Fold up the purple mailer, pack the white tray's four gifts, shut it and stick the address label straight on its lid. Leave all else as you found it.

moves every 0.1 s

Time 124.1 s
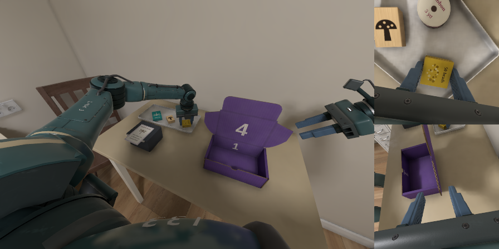C539 R592568327435571527539500592046e623531237 L498611393496598521599500517051e441540339

L500500500500500500497
hold
L500500500500500500497
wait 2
L500488500
L500475498
L499465490500502500500
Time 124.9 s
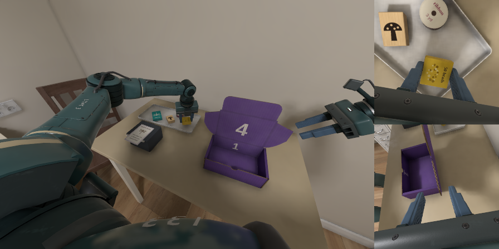C539 R592568327435571527539500592046e623531237 L498605392497598521599500516049e440538338

L498463478499505500500
L496469465499509500500
L495479454500511500500e470488491
L496486448500512500500e471490490
L498489445499512500497e477492491
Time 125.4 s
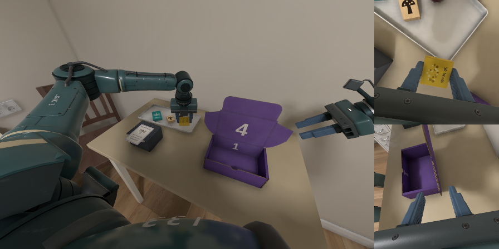C539 R592568327435571527539500592046e623531237 L496592370501598522600500498049e427530335

L502494445499512501500
L505497445499513501500
L510499446499513500500
L516500448499511500500
L527501454499510500500e525493508
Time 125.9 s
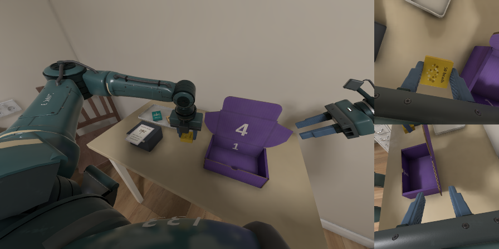C539 R592568327435571527539500592046e623531237 L502590342504598521597501477049e424529333

L537501461499508500500
L545501470499506500500
L549501478499504500500
L552501482500503500500
L552501483500503500500
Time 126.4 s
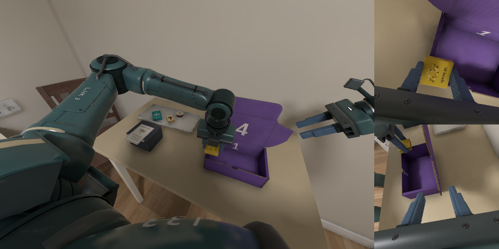C539 R592568327435571527539500592046e623530237 L527591328506598520595501468049e449527338

L552501483500503499500e555499497
L551502483500503499500e553498493
L551503483500504499500
L548507485
L532521490500502499500
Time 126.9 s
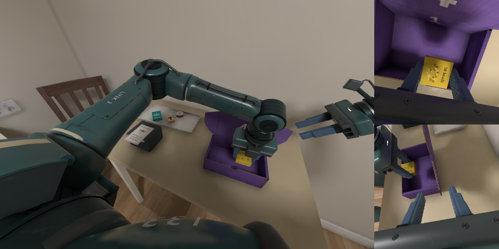C539 R592568327435571527539500592046e623531237 L553594319507598519593501463049e477528334

L515535495
L503540499
L500537500e505518499
L499526500e503509499
Re500499499 L499514500e502505498
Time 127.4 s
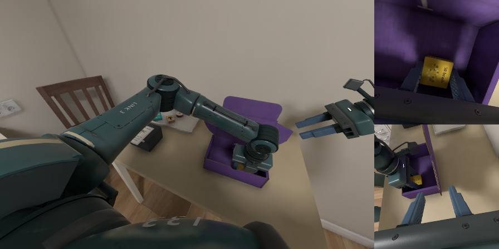C539 R592568327435571527539500592046e623530237 L555611319508598520593500462049e483537333

L500505500500500500500e500505501
Le499503500
hold
hold
L500499500500500500510
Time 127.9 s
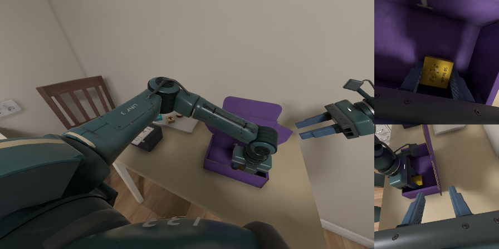C539 R592568327435571527539500592046e623530237 L555612319508598519593500462049e483539333

L500497500
L499487500
L499476499
L499463498
L496458498e495475500
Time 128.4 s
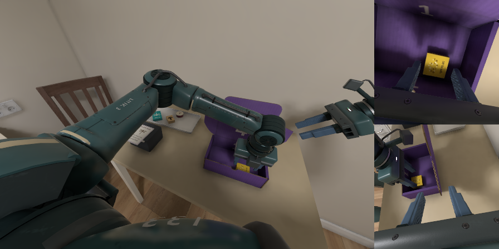C539 R592568327435571527539500592046e623530237 L554600318508598519593500462059e481534333

L482464504
L467476510
L455488516500500500500
L451495518501501500500
L450499518e446497506
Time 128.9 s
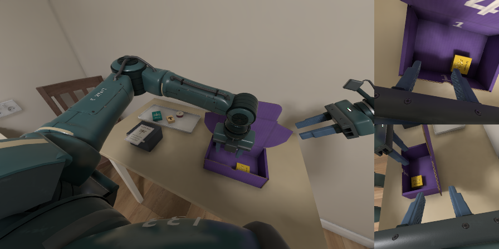C539 R592568327435571527539500592046e623530237 L534590325508598520592500462059e462527338

L449499518e444497502
L449499518e443500498
L450499519501500500500e442503494
L452499524e446503489
L456499529501501500500
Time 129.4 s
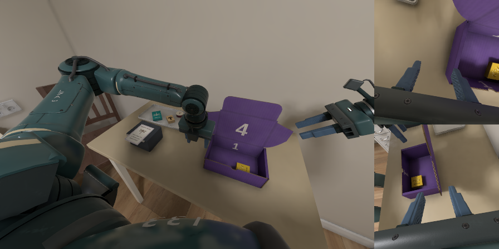C539 R592568327435571527539500592046e623530237 L508590336509597521592500461059e432527336

L464500537
L473501545501501500500
L482503551502501500500
L489503553502501500500
L492502554502501500500e501501501
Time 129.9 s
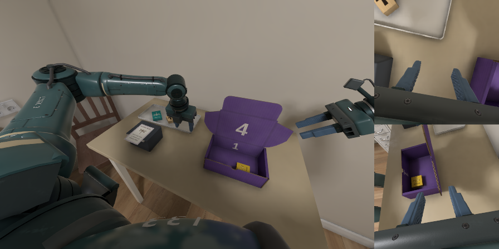C539 R592568327435571527539500592046e623530237 L496590361510597523591500459059e418531331

L493502555502501499500e506500503
L493502555503501499500e508501504
L493503554e513502506
L493502554502501500500
L493502554502501499500
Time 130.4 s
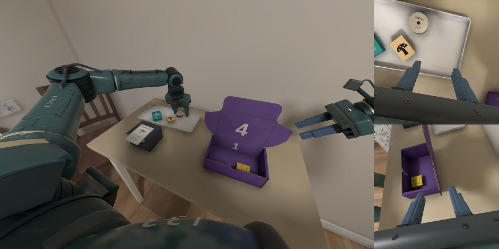C539 R592568327435571527539500592046e623530237 L492591390512596525590500457059e423532334

L493502554503501499500
L494502553503501499500
L495502546
L496501536502501500500
L499500519
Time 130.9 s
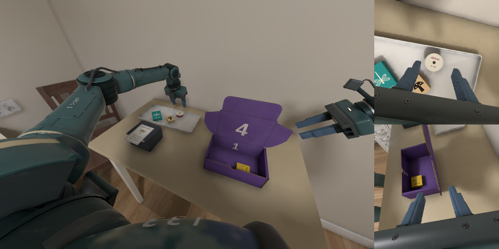C539 R592568327435571527539500592046e623530237 L488592414513595527590500456059e436536338

L501500506
hold
hold
hold
hold
L500508501500500500508
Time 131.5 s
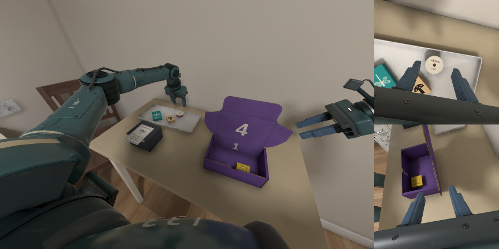C539 R592568327435571527539500592046e623530237 L489593414513595528590501456059e438536338

L500518502
L500526502
L499528502e504510501
L499527501e504508500
L500524500
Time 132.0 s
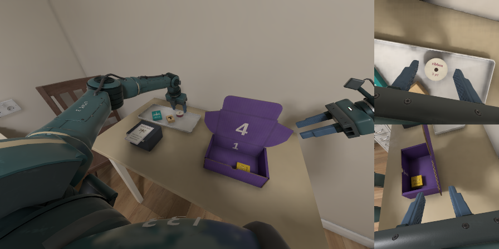C539 R592568327435571527539500592046e623530237 L489605415513595528590501456067e440541338

L500519500
L500515500
L500508500
hold
hold
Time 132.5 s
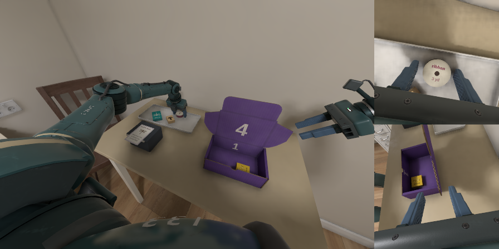C539 R592568327435571527539500592046e623530237 L489612415513595528590501456067e441544338

L500499500500500500497
hold
L500500500500500500497
hold
L499500500500500500497
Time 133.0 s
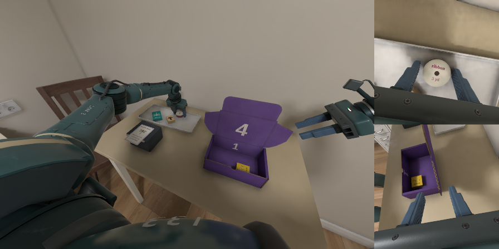C539 R592568327435571527539500592046e623530237 L489612415513595528590501456061e441544338

hold
L500500500500500500497
hold
L500500500500500500497
L500500500
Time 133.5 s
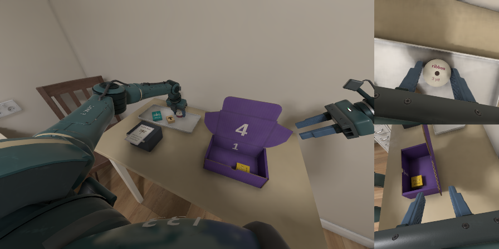C539 R592568327435571527539500592046e623530237 L489612415513595528590501456052e441544338

L500500500500500500497
hold
L500500500500500500497
hold
L500500500500500500497
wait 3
L500488500
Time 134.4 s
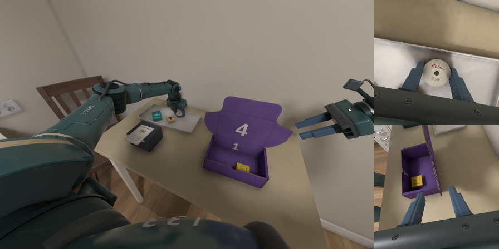C539 R592568327435571527539500592046e623530237 L489611415513595528590501456047e441544338

L501475498
L503466488
L506466475500499500500
L507476460
L510488449499499500500e471486491
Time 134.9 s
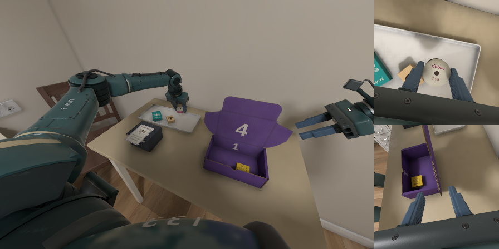C539 R592568327435571527539500592046e623530237 L491597402513595529590501457047e431537337

L511494445499499499500e476489492
L512495445e480491492
L511495444499499500500
L511495444499498500500
L511495444
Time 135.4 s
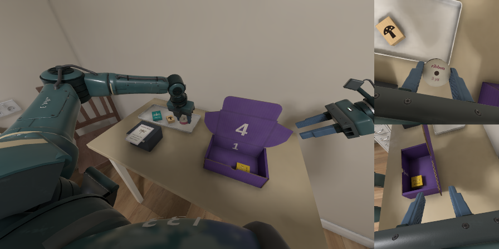C539 R592568327435571527539500592046e623530237 L497593373513595529591500459047e420532332

L512495445499499500500
L514495446
L519495448499499500500
L528496454e529492510
L538498462499499501500e541491514
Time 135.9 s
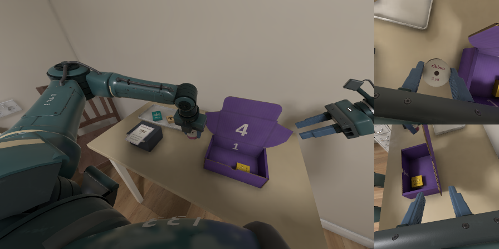C539 R592568327435571527539500592046e623530237 L508591347512595530592500461047e425530334

L547500473e552493514
L552501482e556496511
L554501486e557499507
L555501487e557498502
L555501488500499499500
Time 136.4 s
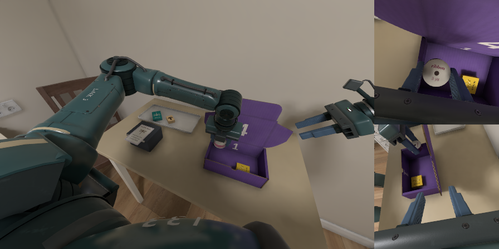C539 R592568327435571527539500592046e623530237 L536591337511595529592501461047e455527338

L554501489
L554502489
L551506489
L535520492e534511490
L517535496e520517494
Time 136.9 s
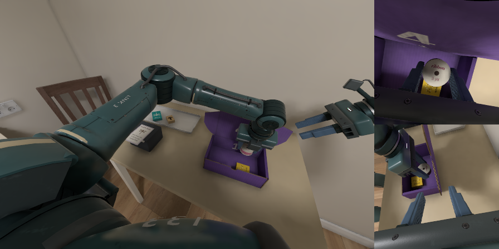C539 R592568327435571527539500592046e622530237 L560597332511595529593501462047e481531333

L505541500e508520498
L501538500
L500526500
L500515500
L500506500
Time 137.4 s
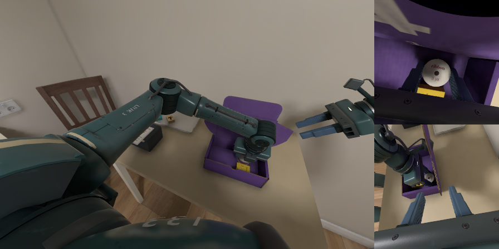C539 R592568327435571527539500592046e623530237 L561611332512595529593500462047e484539332

hold
hold
L499500501500500500510
L499497500
L500486499
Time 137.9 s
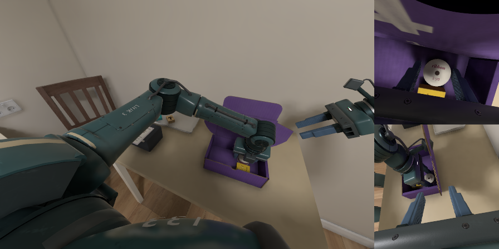C539 R592568327435571527539500592046e623530237 L560610332512595529593500462057e484539332

L500474499
L499461499
L494455498e491474502
L478464502499498500500e479476506
L461479508499497501500
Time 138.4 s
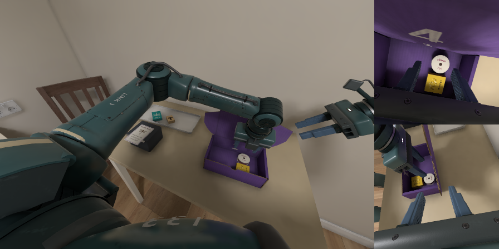C539 R592568327435571527539500592046e622530237 L554592332511595529593500464057e478530334

L449491513499496501500
L445496513499496500500
L444498513499496500500e444497506
L444499514500496501500e444498502
L444499514500496501500e443500498
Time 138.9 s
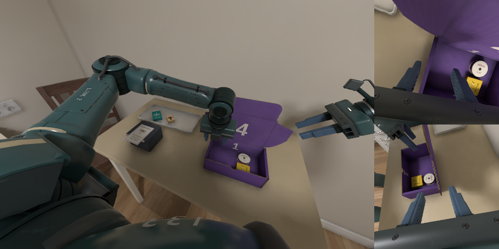C539 R592568327435571527539500592046e623530237 L525590339509595529595500470057e450527338

L445499515499496501500e443501494
L447500519499495501500e445503490
L449500524499494501500e448503486
L453500532499492500500e457506485
L458501538499491500500e466507486
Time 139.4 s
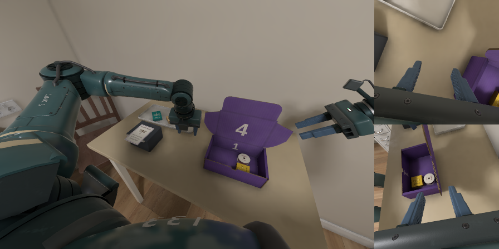C539 R592568327435571527539500592046e623531237 L498590352506596528598499481057e422530333

L461503543498490501500e473506488
L464502545498489501500e482504491
L466502546499489500500e487502493
L466503546499489500500
L466502547499489501500
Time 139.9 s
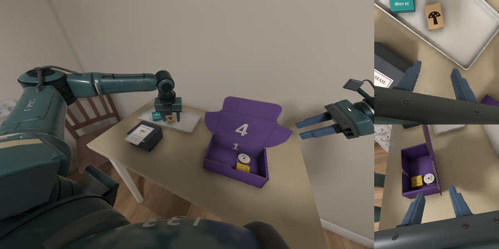C539 R592568327435571527539500592046e623530237 L479591376501597525600499501057e412532328

L466502546499489501500
L466502546499490501500
L466502546499490500500
L466502546499489500500e512501507
L467502545499489501500e518499509
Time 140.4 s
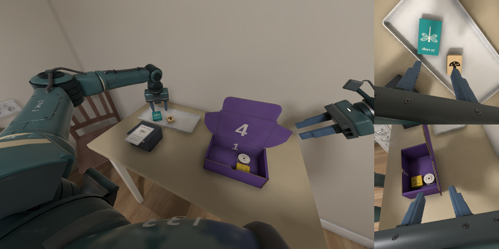C539 R592568327435571527539500592046e623531237 L460593401496598521598500521057e415534330

L473501538500491501500
L479501530500493500500
L488500517500496500500
hold
hold
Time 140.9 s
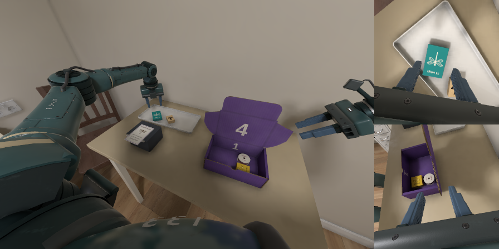C539 R592568327435571527539500592046e623530237 L453593411494598519596500529057e422534333

hold
L500509501501500500515
L499518501
L499526501
L499528501
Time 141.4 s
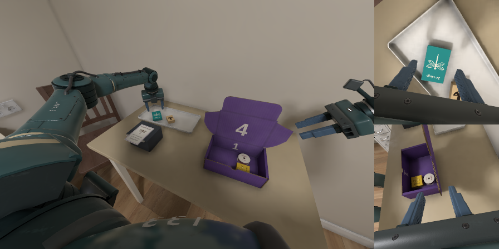C539 R592568327435571527539500592046e623530237 L452601411494598520596500529072e422537334

L500527500
L500524500
L500519500
L500514500
L500508499
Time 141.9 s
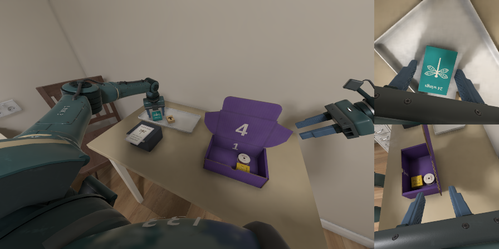C539 R592568327435571527539500592046e623530237 L452611411494598520596500529072e424542334

hold
L500500500
hold
L500500500499500500497
hold
L500500500500500500497
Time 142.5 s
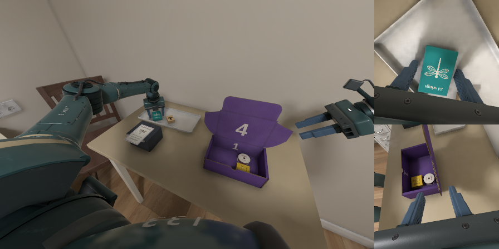C539 R592568327435571527539500592046e623530237 L452612411494598520596500529066e424542334

hold
L500500500500500500497
hold
L500500500500500500497
hold
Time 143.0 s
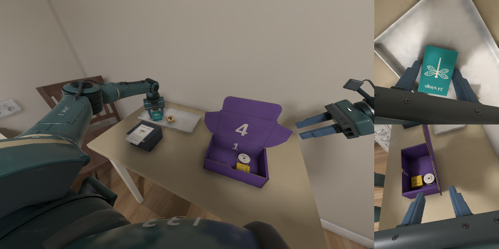C539 R592568327435571527539500592046e623530237 L452612411494598520596500529060e424542334

L500500500500500500497
hold
L500500500500500500497
Le501497501
L500500500500500500497
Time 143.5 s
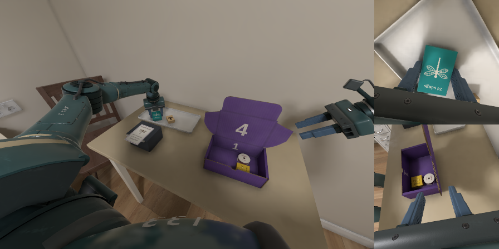C539 R592568327435571527539500592046e623530237 L452612411494598520596500529054e424542334

hold
L500500500500500500497
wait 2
L500488500
L500474500
L500461500
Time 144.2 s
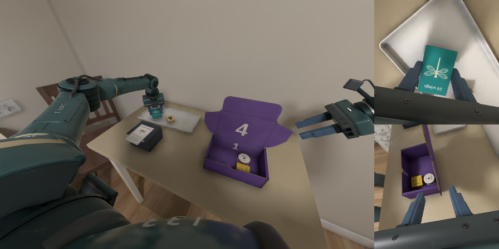C539 R592568327435571527539500592046e623530237 L452604411494598520596500529054e423539334

L502456498500502500500
L509459489500509500500
L516468479500516500500e483484491
L521482471500521500500
L523494467499523500500
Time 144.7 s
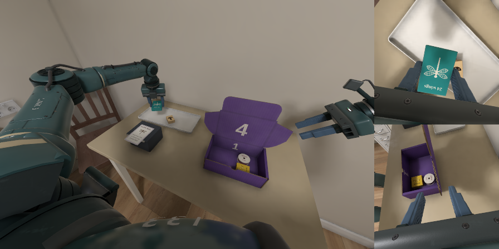C539 R592568327435571527539500592046e623530237 L459588402499598521600500504054e416532330

L524500466499524500500
L524500466500525500500
L524500466500525500500
L524500466499524500500
L525501465499524500500
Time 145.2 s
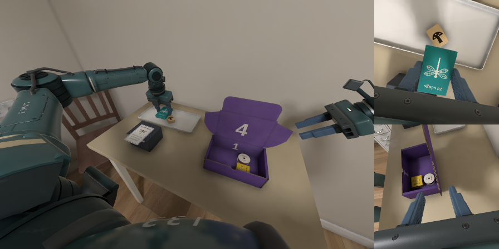C539 R592568327435571527539500592046e623530237 L472588383508598520592501460054e409533326

L525500465499525499500e496498497
L524500465499525499500e496497497
L524499465500525500500
L524500465500524500500
L524500465499524500500
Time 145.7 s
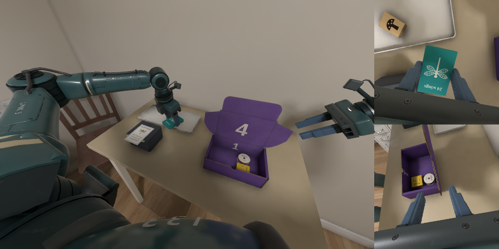C539 R592568327435571527539500592046e623530237 L485588365516598514564501423054e408532326

L523500465499524499500
L523499465500525499500
L524500465500525500500e510496506
L526501466499524500500e516496509
L530501467499524500500e519495511
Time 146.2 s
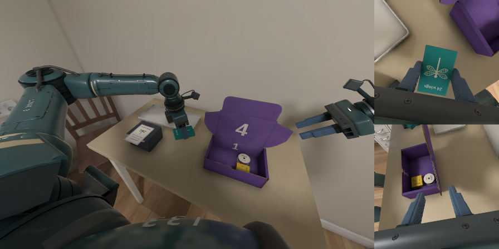C539 R592568327435571527539500592046e623530237 L498588346520598505523500403054e413531328

L535501468500525499500
L541502471500524499500
L546503475500522500500
L550504480500520500500
L552505483500519500500e553499513
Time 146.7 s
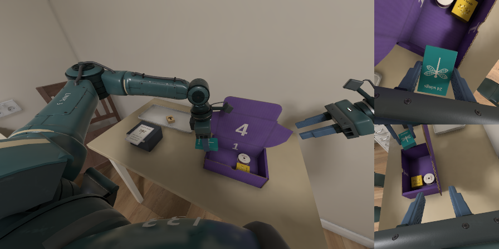C539 R592568327435571527539500592046e623530237 L522590333520598497482501402054e433531337

L551507484499518500500e552501509
L547511485500516499500e548505505
L531523490500510499500e534511502
L514536495500505499500
L504540499
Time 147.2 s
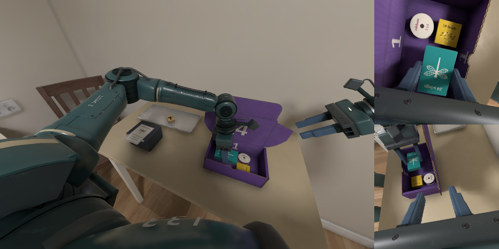C539 R592568327435571527539500592046e623530237 L539602327519598492462500408054e454535339

L500537500
L499526500
L499515500
L500505500
L500501500
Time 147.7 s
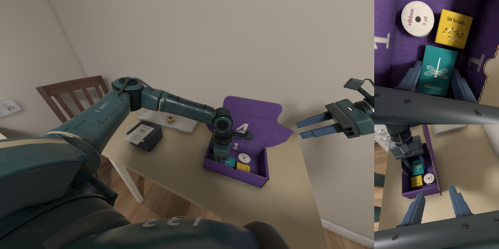C539 R592568327435571527539500592046e623530237 L539611327520598492462500407054e455541339

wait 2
L500499500500500500510
L500497500
L500486500
Re500499500 L500474500e498484500
L500461501
